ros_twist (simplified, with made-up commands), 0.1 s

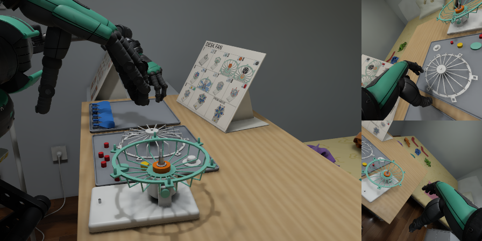R 420 -239 322, 0 0 -100, 91 42 0, 96, tips 15 -12 123, 21 106 124, 4 106 125, -13 107 122, -28 104 102. L 413 407 141, 0 0 -100, -88 48 0, 75, tips 15 -2 124, 24 -91 126, 6 -92 125, -10 -41 66, -22 -39 60. Base. Camera 540 -647 442, -2 94 -34, 100 2 -1

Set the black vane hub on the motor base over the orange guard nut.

right_twist: {linear: {x: 0.000, y: 0.000, z: 0.000}, angular: {x: 0.00, y: 0.00, z: 0.00}}
right_gripper: {position: 0.096}
right_thumb: {thumb_x: 0.000, thumb_y: 0.000, thumb_z: 0.000}
right_index: {index_x: 0.000, index_y: 0.000, index_z: 0.000}
right_middle: {middle_x: 0.000, middle_y: 0.000, middle_z: 0.000}
right_ring: {ring_x: 0.000, ring_y: 0.000, ring_z: 0.000}
right_little: {little_x: 0.000, little_y: 0.000, little_z: 0.000}
left_twist: {linear: {x: -0.055, y: 0.272, z: -0.027}, angular: {x: 0.02, y: -0.01, z: 0.58}}
left_gripper: {position: 0.075}
left_thumb: {thumb_x: 0.000, thumb_y: 0.000, thumb_z: 0.000}
left_index: {index_x: 0.000, index_y: 0.000, index_z: 0.000}
left_middle: {middle_x: 0.000, middle_y: 0.000, middle_z: 0.000}
left_ring: {ring_x: 0.000, ring_y: 0.000, ring_z: 0.000}
left_little: {little_x: 0.000, little_y: 0.000, little_z: 0.000}
cmd_vel: {linear: {x: 0.000, y: 0.000}, angular: {z: 0.00}}
